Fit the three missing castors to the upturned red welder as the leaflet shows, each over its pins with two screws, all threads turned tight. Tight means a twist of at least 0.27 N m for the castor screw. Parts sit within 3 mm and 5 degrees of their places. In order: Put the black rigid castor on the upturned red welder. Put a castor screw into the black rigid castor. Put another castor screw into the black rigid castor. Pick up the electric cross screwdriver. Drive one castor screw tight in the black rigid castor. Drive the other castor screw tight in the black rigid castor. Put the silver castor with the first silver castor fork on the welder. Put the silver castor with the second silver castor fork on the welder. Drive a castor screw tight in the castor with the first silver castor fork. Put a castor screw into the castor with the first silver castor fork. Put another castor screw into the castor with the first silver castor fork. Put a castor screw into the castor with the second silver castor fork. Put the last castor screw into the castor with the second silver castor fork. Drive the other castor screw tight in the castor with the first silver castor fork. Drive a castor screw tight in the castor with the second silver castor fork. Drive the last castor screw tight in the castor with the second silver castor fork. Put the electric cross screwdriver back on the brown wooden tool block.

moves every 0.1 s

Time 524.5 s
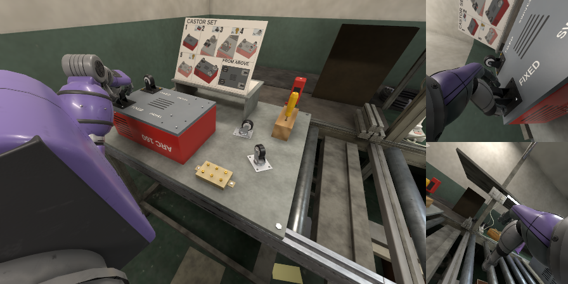C541 R624563259542571557542429557096t515488623i521606624m504606625r487607622e581576150 L412566397453580538456515412050t515486624i524422626m506421625r490460565e427579304 E546541

L506492497t500499500
L511483493r500500501
L517474490
L523469487500501499500
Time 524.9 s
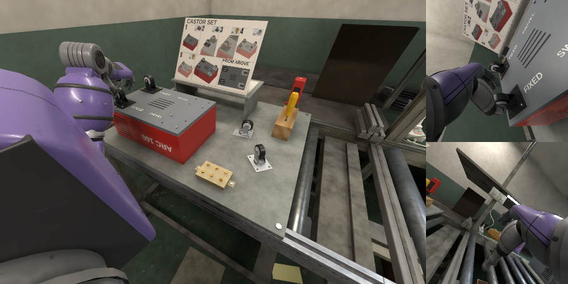C541 R624563259542571557542429557096t515488623i521606624m504606625r487607622e581576150 L418558394453579538455516412049t515485624i524422626m506421625r490460566e427577306 E546541

L531474482499505496500
L537484479498509493500
L539494478498512491500
L540502477498514490500
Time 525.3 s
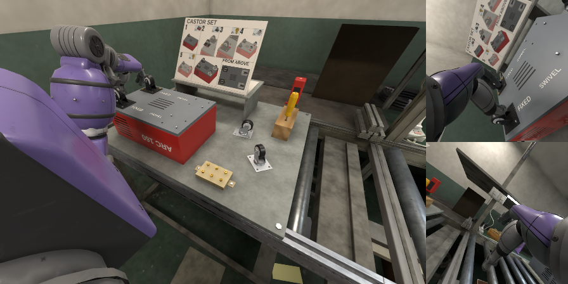C541 R624563259542571557542429557096t515488623i521606624m504606625r487607622e581576150 L434552385467584543445519419049t515485624i524422626m506421625r490460566e429576308 E546541

L539505478498514490500
L539505478498514490500
L540505478498515489500e505511492
L540506478498515489500e494508488
